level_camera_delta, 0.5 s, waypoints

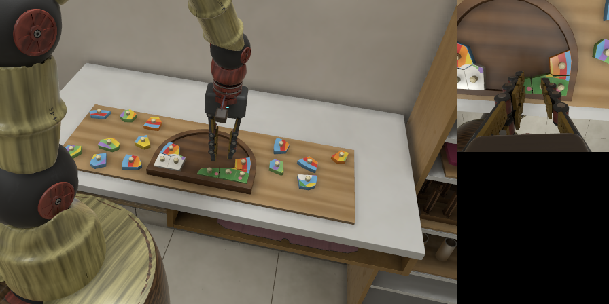R 24 703 793, -1 100 0, 99 1 -10, 27. Base. Camera 792, 4 67 75, 100 -5 0

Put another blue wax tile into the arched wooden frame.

R701512476499516499500 B500500500
